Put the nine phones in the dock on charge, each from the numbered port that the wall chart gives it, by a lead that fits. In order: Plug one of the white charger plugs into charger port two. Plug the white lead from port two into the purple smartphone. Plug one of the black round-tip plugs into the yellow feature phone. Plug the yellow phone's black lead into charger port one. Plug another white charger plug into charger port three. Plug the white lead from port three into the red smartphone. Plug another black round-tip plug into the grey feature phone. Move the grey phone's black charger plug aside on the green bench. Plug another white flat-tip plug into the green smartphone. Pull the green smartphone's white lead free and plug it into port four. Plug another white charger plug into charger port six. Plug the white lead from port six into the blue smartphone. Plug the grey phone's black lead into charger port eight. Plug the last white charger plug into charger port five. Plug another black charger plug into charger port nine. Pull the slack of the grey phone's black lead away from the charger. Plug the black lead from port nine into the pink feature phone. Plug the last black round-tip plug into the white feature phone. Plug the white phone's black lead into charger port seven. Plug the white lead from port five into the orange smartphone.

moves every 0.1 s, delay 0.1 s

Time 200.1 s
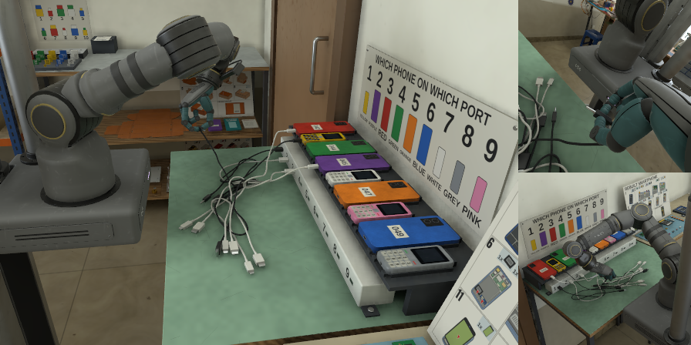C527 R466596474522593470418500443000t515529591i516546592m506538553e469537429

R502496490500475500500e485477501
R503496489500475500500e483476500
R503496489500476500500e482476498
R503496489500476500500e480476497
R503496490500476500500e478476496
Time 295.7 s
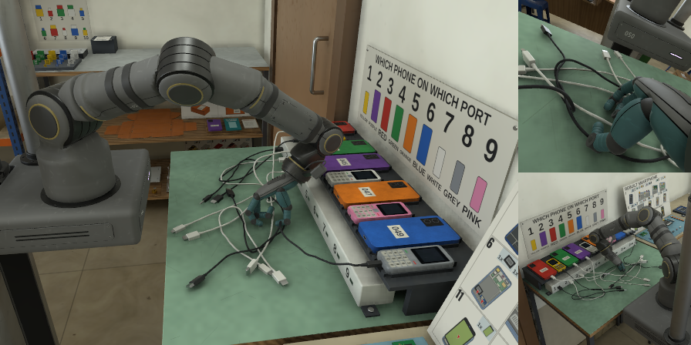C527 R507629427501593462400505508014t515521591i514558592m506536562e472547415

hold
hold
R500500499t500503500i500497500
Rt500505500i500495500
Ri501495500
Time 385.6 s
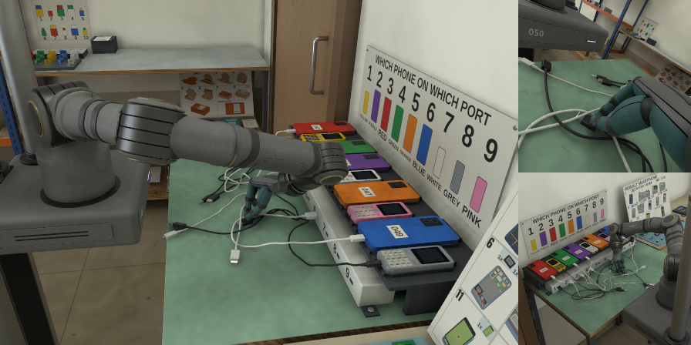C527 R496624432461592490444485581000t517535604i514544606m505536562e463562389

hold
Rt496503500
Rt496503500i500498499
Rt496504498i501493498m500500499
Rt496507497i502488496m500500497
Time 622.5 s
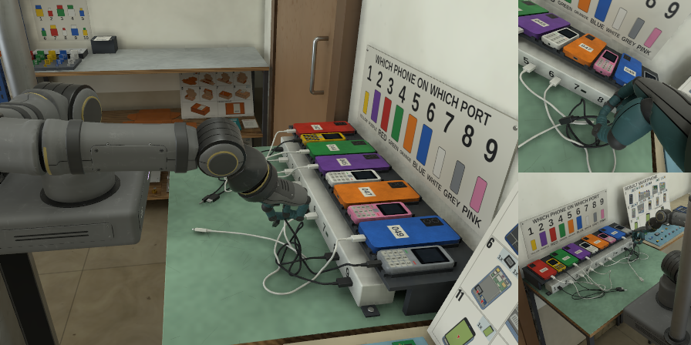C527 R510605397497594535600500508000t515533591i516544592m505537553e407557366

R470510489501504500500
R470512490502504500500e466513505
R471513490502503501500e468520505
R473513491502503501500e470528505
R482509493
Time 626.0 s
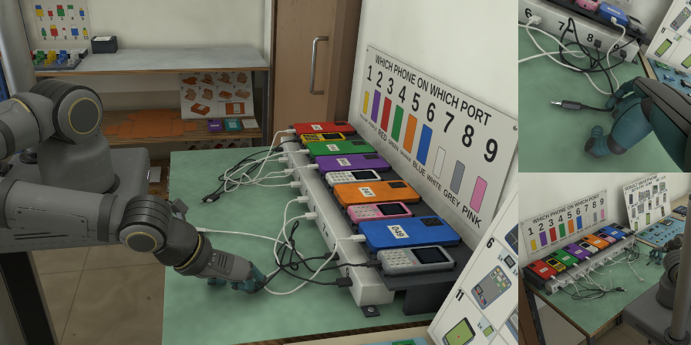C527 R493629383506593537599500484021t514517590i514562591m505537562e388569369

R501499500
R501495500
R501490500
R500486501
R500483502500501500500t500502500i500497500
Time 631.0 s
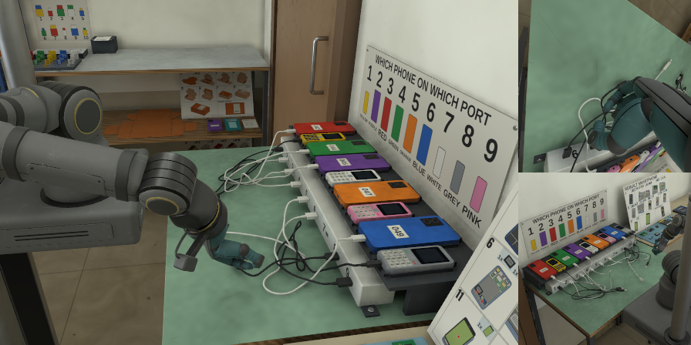C527 R501612376580560493464556575010t514524590i515555592m505537562e399552368

R494499504532550530500e511496499
R495497507531548530500e511496499
R496495509529546529500e511496499
R496494510528544528500e510495500
R497493511526542527500e509496500
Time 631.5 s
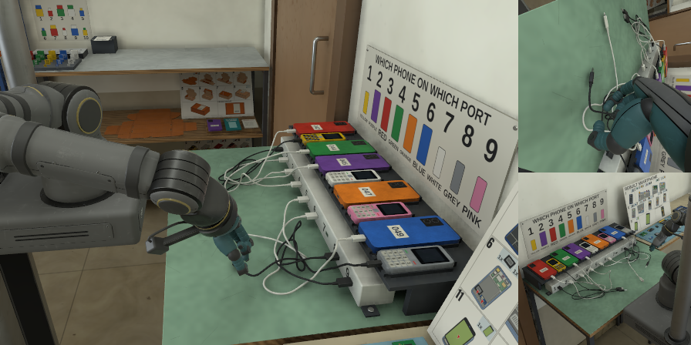C527 R497612378538591485513511599010t514524590i515555592m505537562e403550368

R498492511525539527500e508497500
R500490512523536526500e508497500
R501489511521533524500e508498500
R501489511519530522500e507498500
R502490510517527520500e506499500
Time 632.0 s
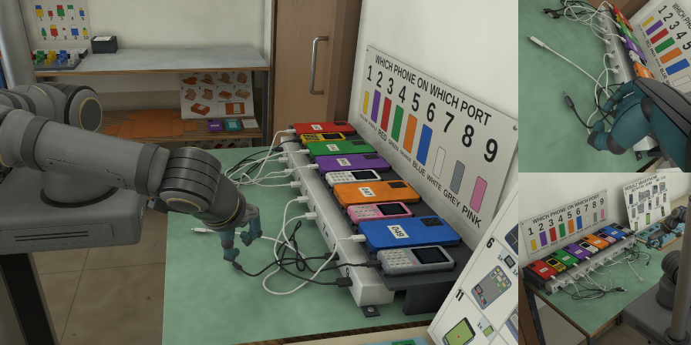C527 R496609383500600507560495580010t514524590i515555592m505537562e407549368

R503490509515524518500e505499500
R503491508513520516500e505499500
R503492506511517513500e504499500
R502494505509513511500e503499500
R502495504506510508500e502499500
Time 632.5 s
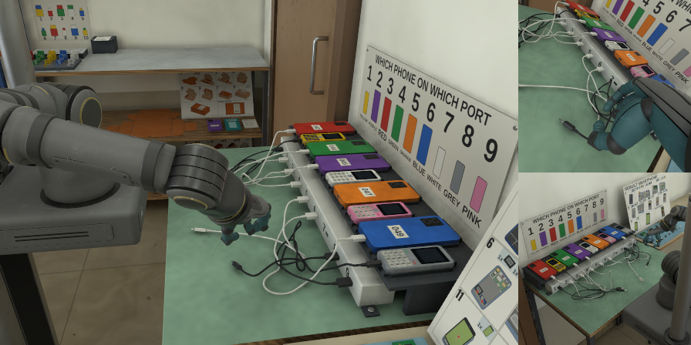C527 R496605387483595527581498559010t514524590i515555592m505537562e409548368

R502497503504507506500
hold
hold
hold
hold
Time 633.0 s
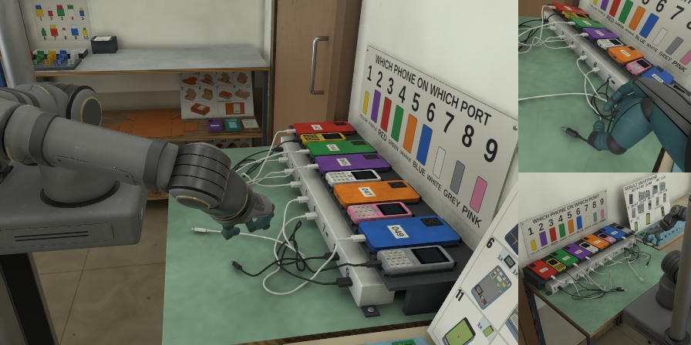C527 R496604388480593531584500554010t514524590i515555592m505537562e409548368

R501512500t500499500i500501500e499515495
R502524500e501522493
R503534501
R504535501
R503525501
R502514501500500499500
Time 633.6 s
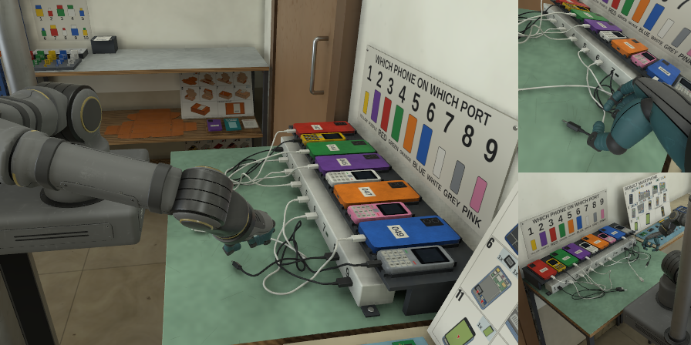C527 R497614388479593532584500554011t514523590i515556592m505537562e410555366

hold
hold
hold
hold
R497508505
R494517510500499501500
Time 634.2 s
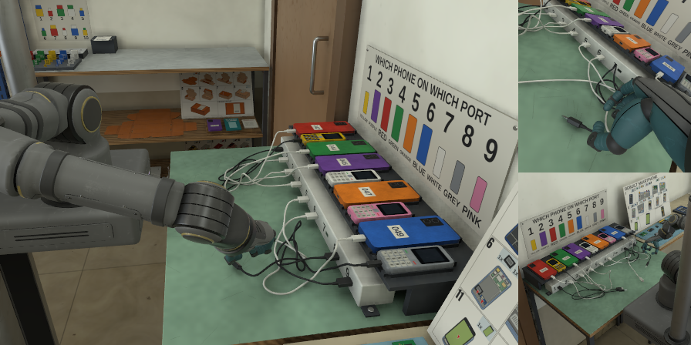C527 R497617388480593532584499554011t514523590i515556592m505537562e410556365

R492524514
R492525515
R494522512500499500500
R497517508
R499515504
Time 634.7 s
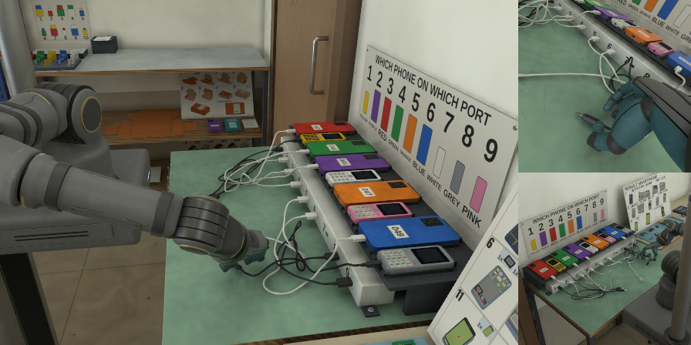C527 R494626393479593532584500555011t514523590i515556592m505537562e409559365

R500513502
hold
R500505500
hold
Rt500503500i500497500
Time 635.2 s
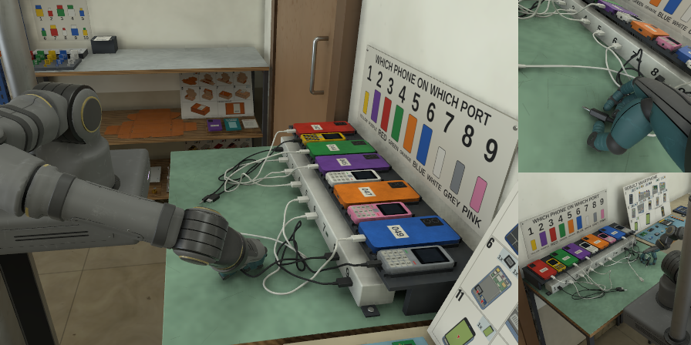C527 R494630394479593531583500555011t514523590i515556592m505537562e410560365

Rt500505500i500495500
hold
Ri501495500
Ri501495500
Ri501495500
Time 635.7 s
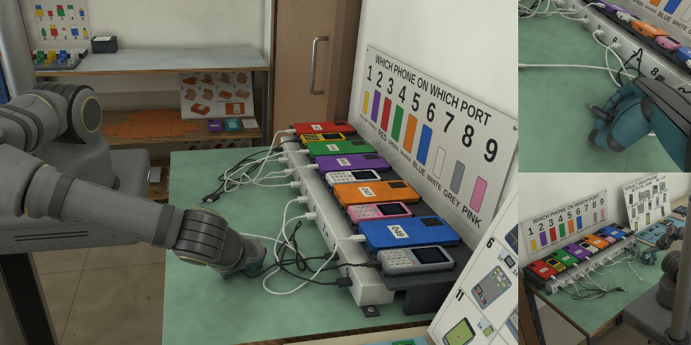C527 R494630393479593531583500555004t515527590i515550592m505537562e410560365

Ri500495500
Rt499497500i500495500
Rt500499500i500499500
Rt500503500i500498499m500500499
Rt500505499i500498498m500500497
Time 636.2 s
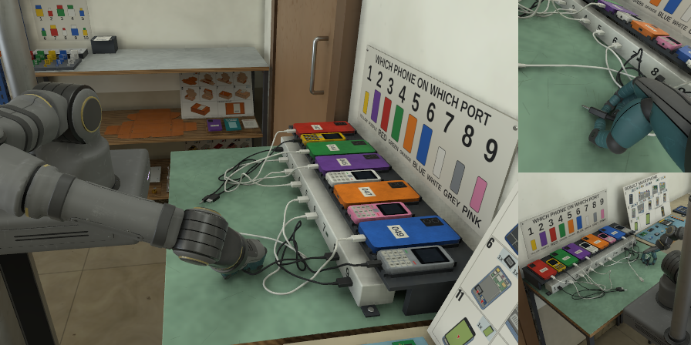C527 R494630394479593531583500555002t515527590i516544591m506537562e410560365

hold
Rt500504499i500497499m500500497
Rt500501500i500499500m500500497
Ri500500501
Rt500501500i500499500
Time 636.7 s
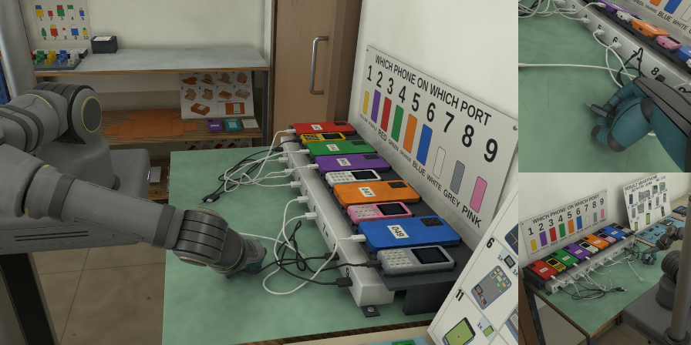C527 R494630393479593531583500555000t515531589i516542590m506537558e410561365

Ri500499500
hold
Rt500502500i500498500
Ri500498499m500500499
hold
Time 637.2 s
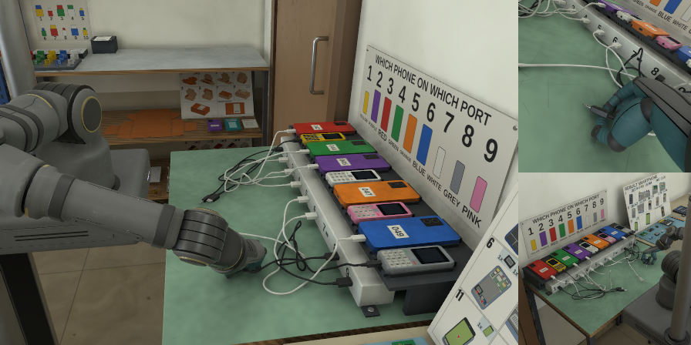C527 R494630393479593531583500555000t515532590i516541591m506537557e410560365

Rt500499500i500503500m500500501
Rt500495501i499510501m500499503
Rt499492501i498513501m500500503
Rt500492501
Rt500493501i499506500m499500504
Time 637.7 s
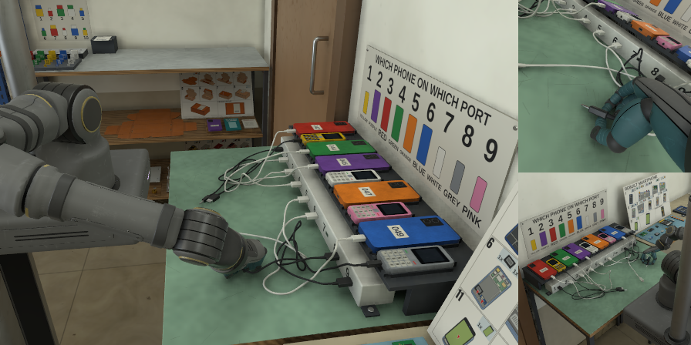C527 R494630394479593531583500555005t515527590i515552591m506537559e410560365

Rt500495501
hold
Rt499497501i500502501
Rt499499500i500499500
Rt499503499i500497499m500500498
Rt500504499i501496499m501500497
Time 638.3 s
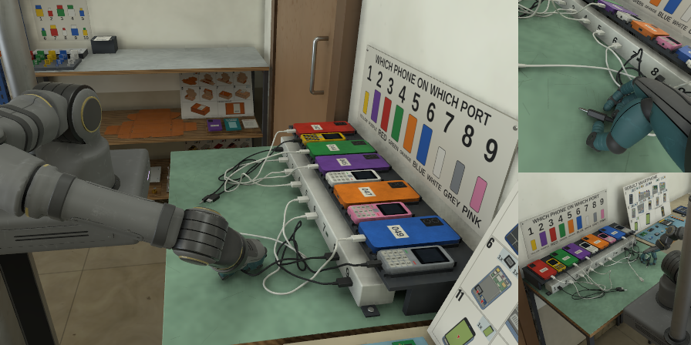C527 R494630394479593531583500555011t515522590i515555591m505536562e410560365

R501500500
R501498501t500499501i500502501m500500502
R501497501i499503501
hold
hold
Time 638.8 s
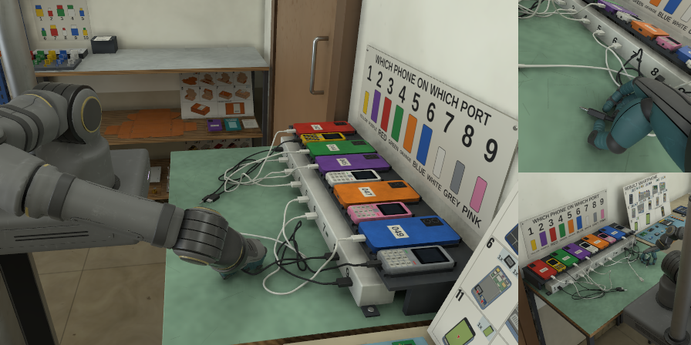C527 R494629394479593531583500555009t515524590i515555591m505536562e410560365

hold
hold
hold
hold
Rt499495500i499505500
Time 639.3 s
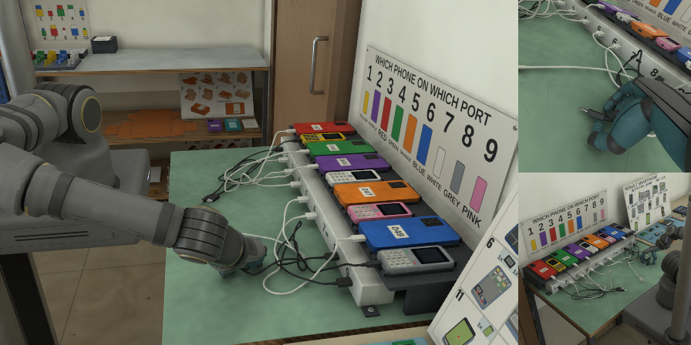C527 R494629394479593531583500555010t515523590i515555592m505536563e410560365

R500499500t499490501i499511500
Rt499490500i499511500
R500500499t499493500
hold
R500500500
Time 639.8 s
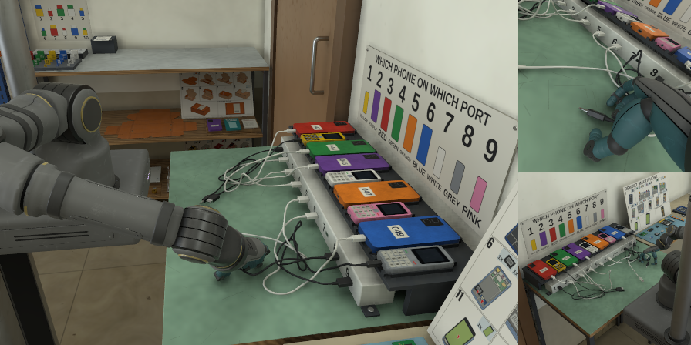C527 R494629393479593531583500555027t513512591i513567592m505536563e410560365

hold
R500499500
R499498499
R499497499
R499497499
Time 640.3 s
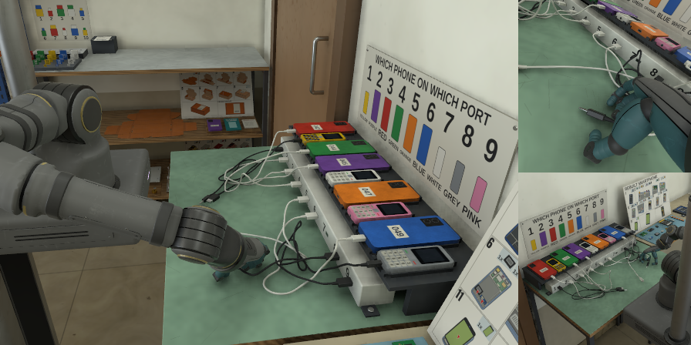C527 R493629393479593531583500555027t513512591i513567592m505536563e409560365

R500497500
R500498500
R500498500
R501499500t501505500i501495500
R501500501
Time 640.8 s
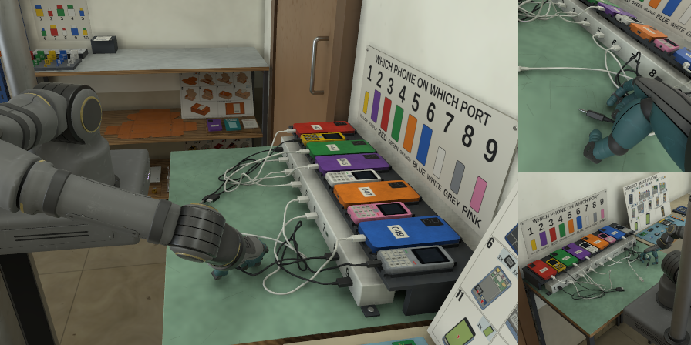C527 R493628393479593531583500555026t513513591i514566592m505536563e409559365

R502501501i500495500
R502502502i500495500
R502502501
R502502501t500501500
Rt500502500
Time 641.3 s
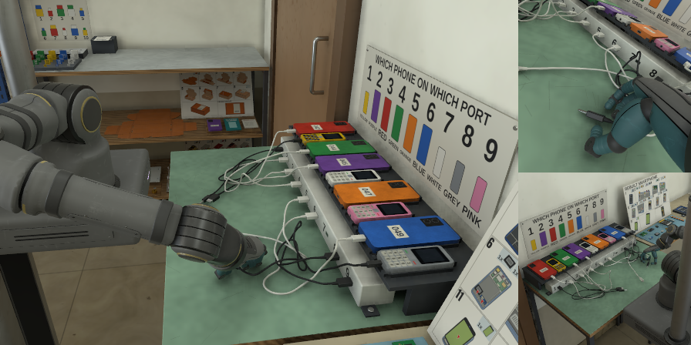C527 R493628393479593531583500555018t514517591i514559592m505536563e409560365

R501501501t499500499i500499499
Rt500504498i501495498m500500498
Rt500501500i500501500m500500499
Ri500502501m500500501
Rm500500501
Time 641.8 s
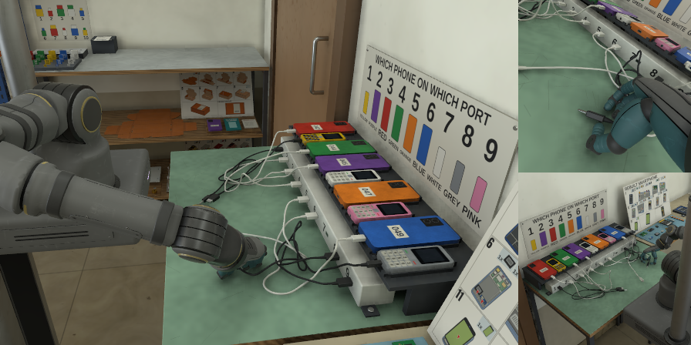C527 R494629393479593531583500555015t514520590i514558591m505536562e410560365

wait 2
R498499500
R495499500500501500500t501503500i500497500
Rt501505500i500495500
Ri500495500
Ri500495500
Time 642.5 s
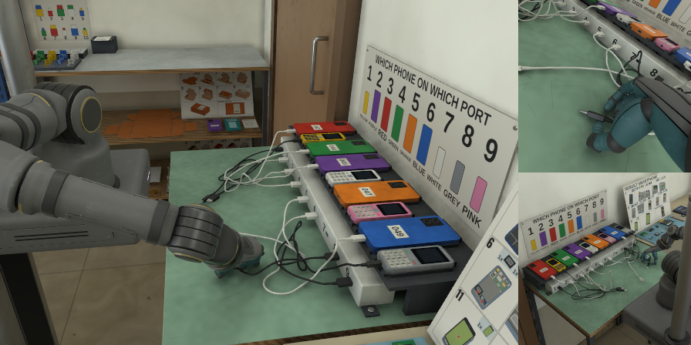C527 R492628393480593532584500555010t515523591i514555592m505536562e408559365

Rt500502500i501495500
Rt500502500i501495500
Rt500502500i501495500
Rt500503500i500495500
Rt500498500i500495500
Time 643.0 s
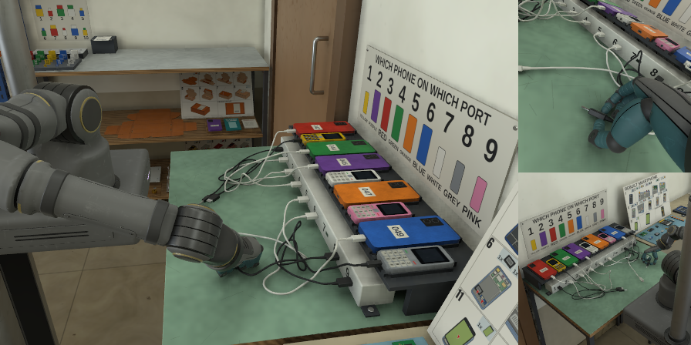C527 R492628393480593532584500555004t515526591i515548592m505536562e408559365

Rt500501499i500497499
Rt500505498i501495497m500500498
Rm500500497
Rt501506498i501495497
Rm500500497
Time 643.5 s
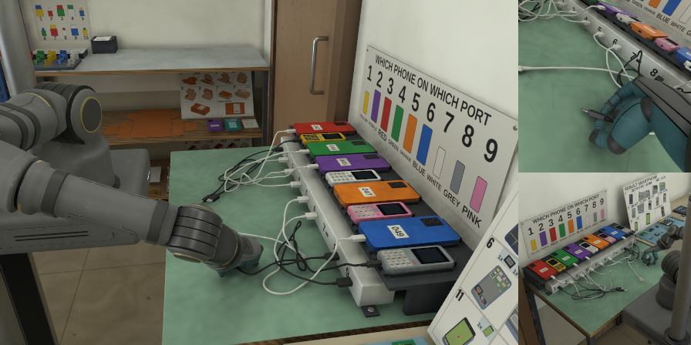C527 R492628393480593532584500555003t514526591i516546592m505537560e408559365

hold
Ri501496498m500500497
Rt500503499i500498500
Rm500500498
Rt500501500
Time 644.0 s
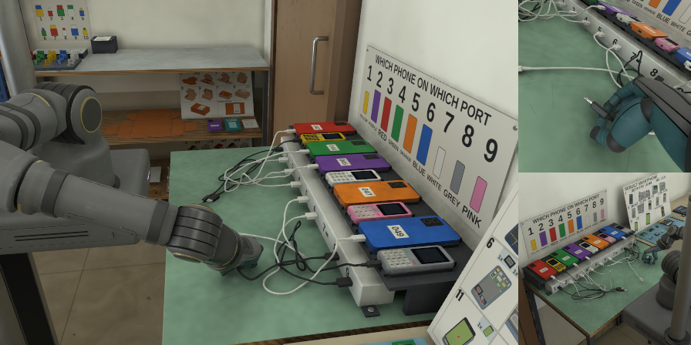C527 R492628393480593532584500555000t515530590i516543591m505537556e408559365

Ri500499500
Rt500502500m500500501
hold
R501501500i500498500
R501503500t500502500
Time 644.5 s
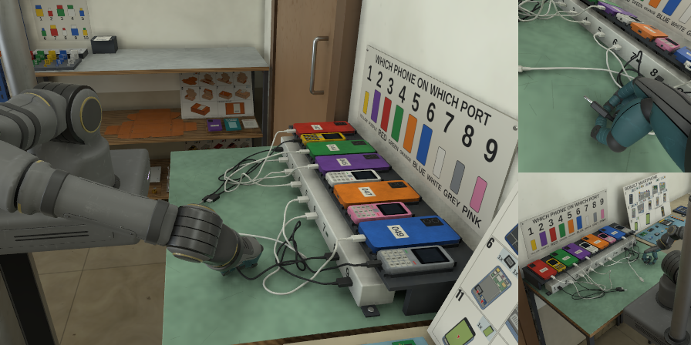C527 R492628393480593532584500555000t515531590i516542591m505537557e408559365

R501504500
R501504500t500502499
Rt500502499i501498499
hold
hold
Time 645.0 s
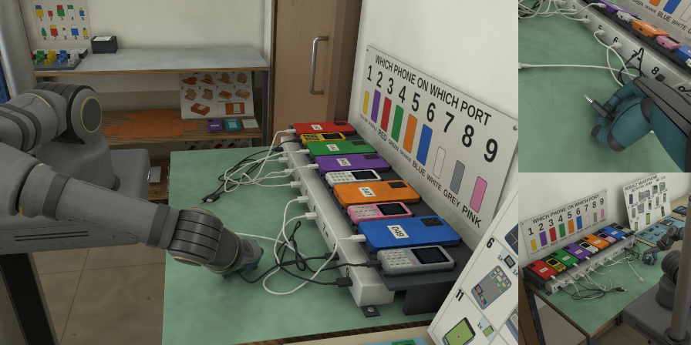C527 R492630393480593532584500555000t515532590i517542591m505537557e408560365

hold
hold
Rt499497501i499504500m500500502
Rt498488502i498515501
Rt497483502i497523501m500500502
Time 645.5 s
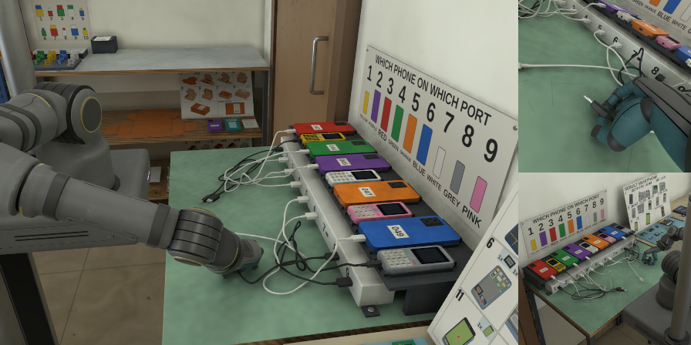C527 R492630393480593532584500555000t515529590i516547592m505537558e408560365

Rt497482501i497520500m500500504
Rt498485500
Rt499487499i499505499
Ri499503500
Rt499493499
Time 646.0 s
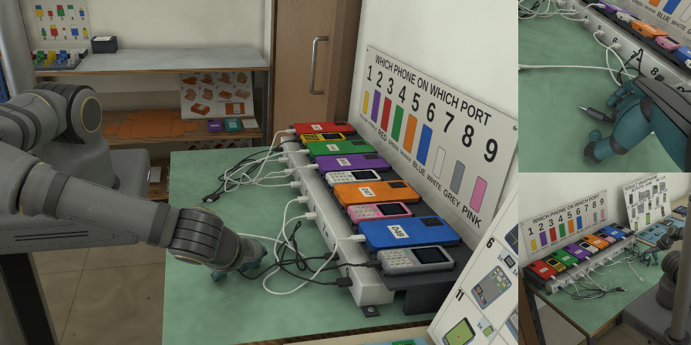C527 R492629393480593531584500555030t513510591i513567591m505537562e409560365

Rt499496498i499500500
Ri500499500
R500501500t499498498
Rt500499498
Rt500500498
R500500500
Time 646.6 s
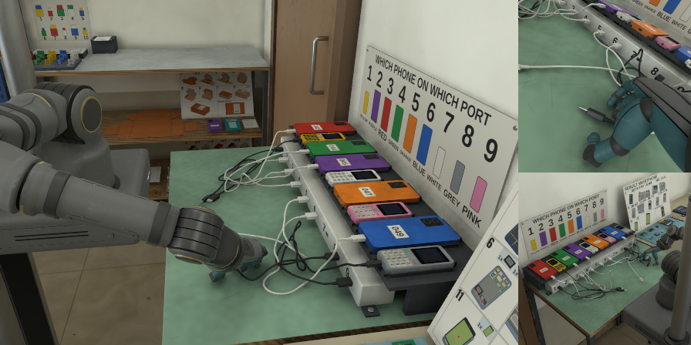C527 R492629393479593531584500555031t513509591i513567592m505537562e409560365

Rt500501498
R501498501
Rt499501499
R500497500t500501500
R500497500t500501500
R500496500
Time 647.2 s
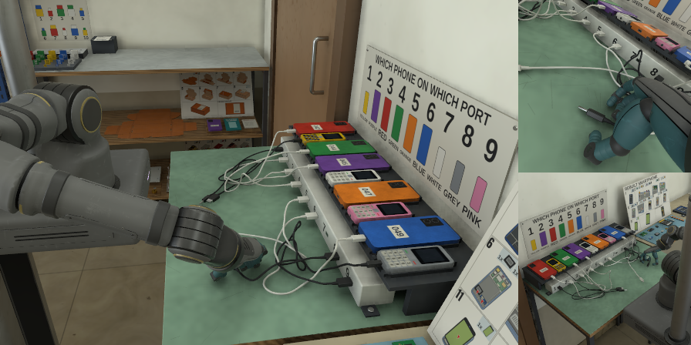C527 R492629393480593532584500555028t513511590i513567592m505537562e408559365

R501496500
R501497500
R501498500
hold
hold
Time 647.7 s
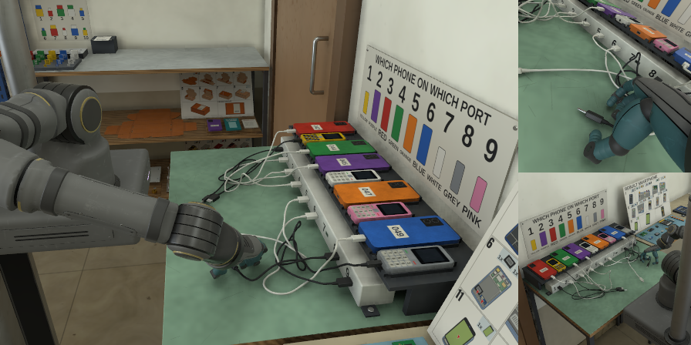C527 R492627393480593532584500555028t513512590i513567592m505537562e408559365

hold
R503494497t501505500i501495500
R505488493t501510500
R507482490i501495500
R508480488t500501500i500495500e503498500
R509480487t500498500i500495500
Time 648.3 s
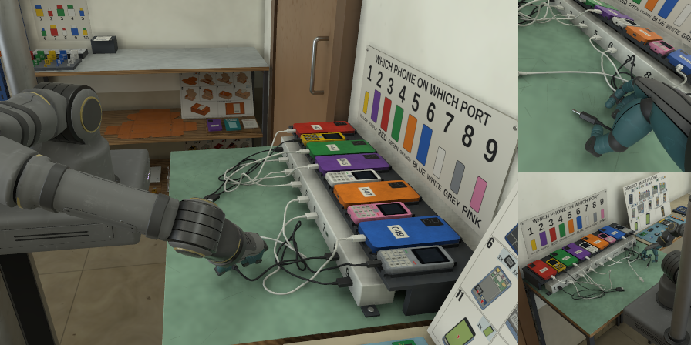C527 R494623391480593532584500555016t514520591i514561592m505537562e409557365

R509481488t500499500
R507487492t500502500
R504492496t500501500
Rt500503499i500496499m500500499
Rt500502500i500499500m500500501
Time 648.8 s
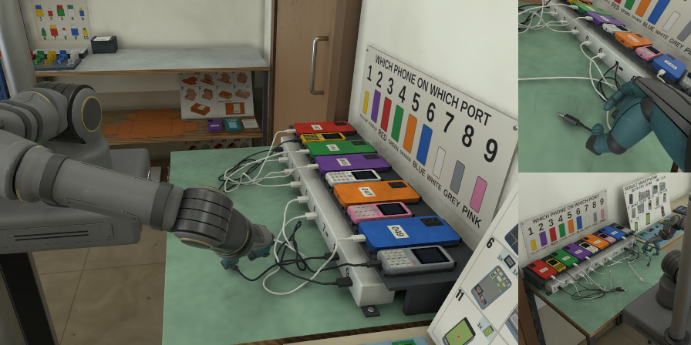C527 R496618387480593532584500555015t514520591i514557592m505537562e410557365

Rt500503499i500497499m500499500
Rt501501500i500502500m500500501
R498504504499500502500
R494511510497499504500
R490517515496498506500
R488520518495498508500
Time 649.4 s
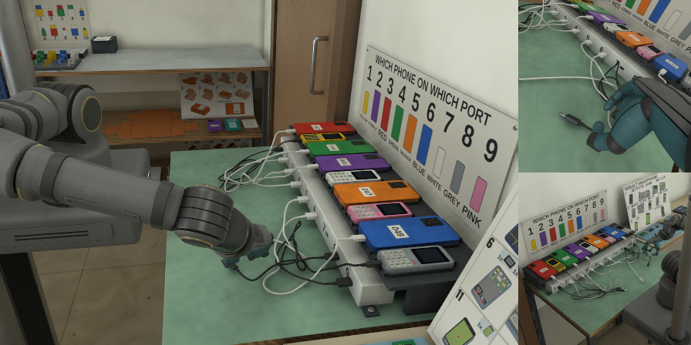C527 R495619389477593530584503555012t515522590i514557591m505537563e411556366

R489519516495498507500
R492516512
R496514507
R499513503
R500511501500500501500
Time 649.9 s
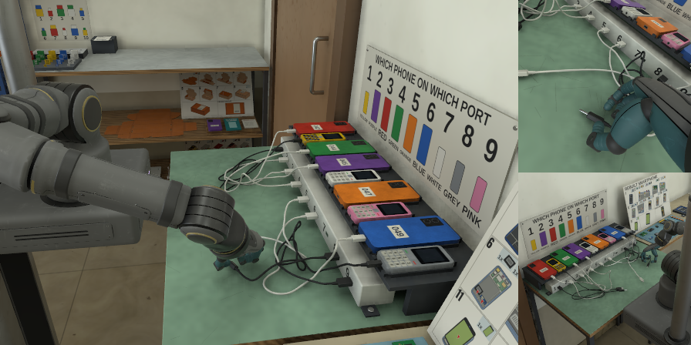C527 R491626394470592525582511556012t515522590i514557591m505537563e412554366

hold
hold
hold
Rt500505500i500495500
hold
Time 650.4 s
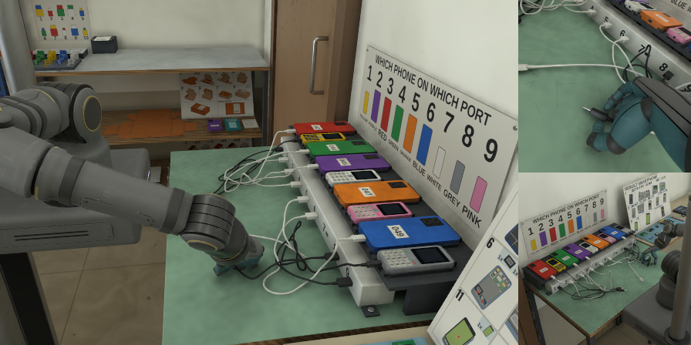C527 R491629394469592525582512556012t515522590i514557591m505537563e413555366

Ri501495500
Ri501495500
Ri501495500
Rt500501500i500495500
Rt500502500i500495500
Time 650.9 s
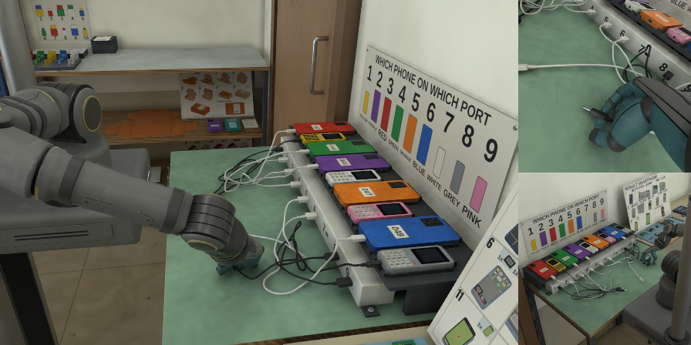C527 R491629394470592525582512556003t515527590i516549592m505537563e413555366

Rt500501500i500499500
Rt500501499i500498499m500500499
Rt501503498i501497497m500500497
Ri501497498
Rt500504499i500496499m500500497
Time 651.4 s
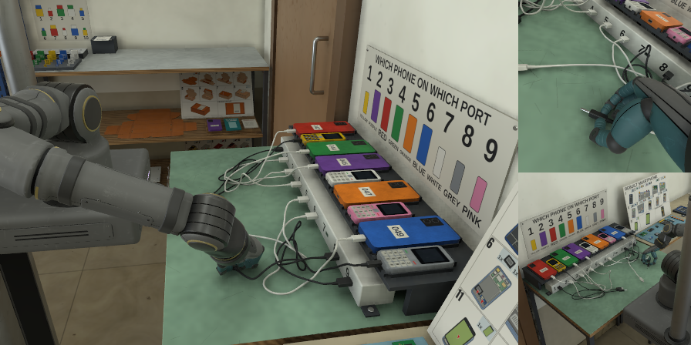C527 R491629394470592525582512556001t515528590i516546591m505537561e413555366

Ri500496499m500500497
hold
Rm500500497
Rt501504498
hold
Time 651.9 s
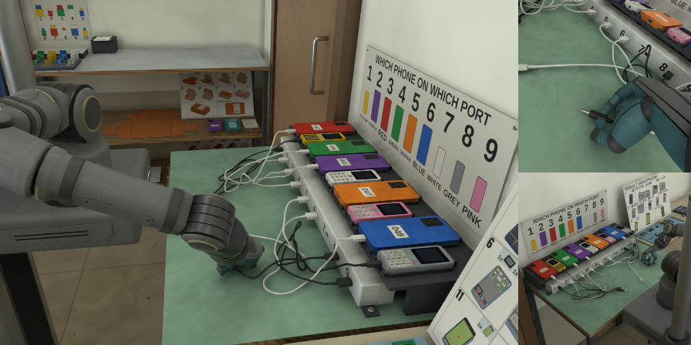C527 R491629394470592525582512556001t514528591i516546592m506537557e413555366

R501501501501500498500m500500498
R501502500502501496500
R500502500503501495500
R500502500504501494500
R500502500503501495500
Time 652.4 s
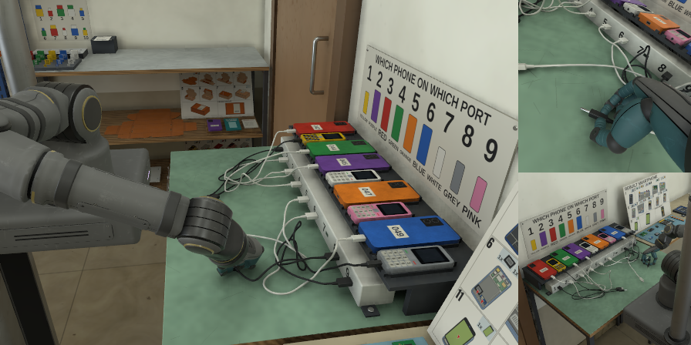C527 R491629394473592527583507556001t515528590i516546591m506537554e410557365

R501502501503501496500
hold
hold
hold
R502490500500497499500t501506498i501496498
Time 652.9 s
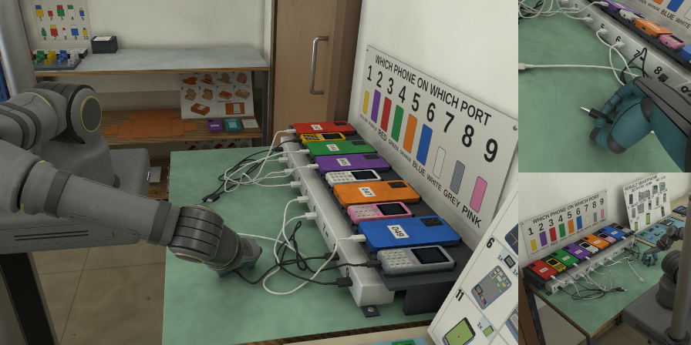C527 R491630394478593530583502555001t515528590i516546591m506537554e409559365

R503479499500493499500t501510496i501492496
R505470498501488499500t501513494i502489494m500501500
R506468497501484499500m500501499
R507474497501480500500t502513493i503488493
R506481497501477500500m500500499e525505500
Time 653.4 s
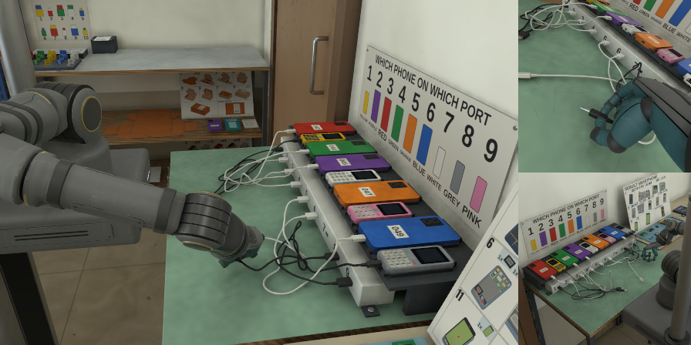C527 R493621393475593528575500566000t514529591i516546592m506538554e412558365

R506487498500476500500e529508500
R506490499500475500500
R506492499500475500500
R506493499500475500500
R506493498500475500500
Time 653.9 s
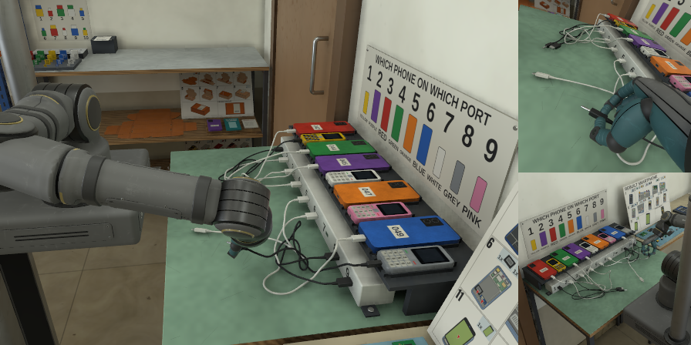C527 R495616392468593518548500587000t515529591i516546592m506538553e424560366

R505493499500474500500
R505493499500474501500
R505493499500474501500
R506492499499475500500
R505492498499475500500
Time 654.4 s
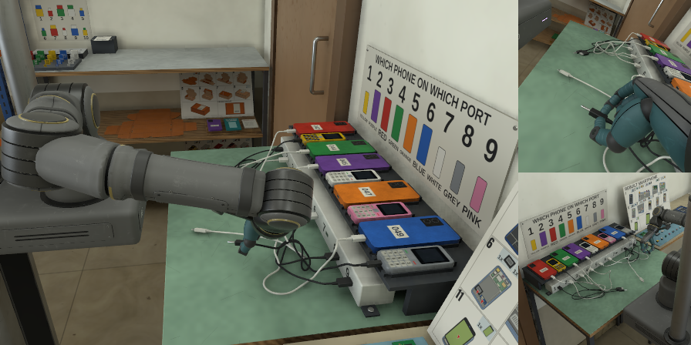C527 R497613391463593506514499599000t515529591i516545592m506538553e437561370

R505492498499475500500
R505493499500475500500
R505493499500475500500
R505493499500475500500
R505494500500474500500
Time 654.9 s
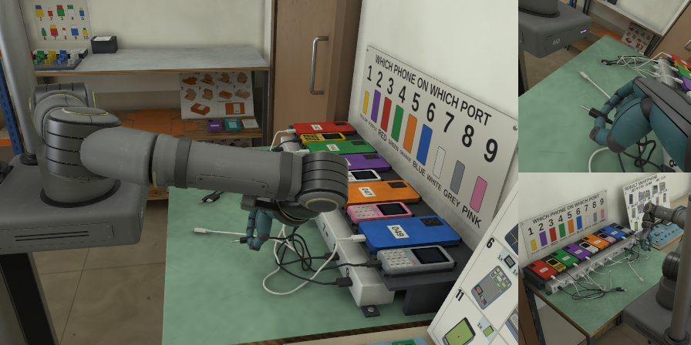C527 R499610389464593492479500598000t515529591i516545592m506538553e448560375

R504495501500474500500
R504497502499474501500e519490517
R504497502499475501500e518483519
R504498503499475500500e517479520
R504498503500475500500e514479520
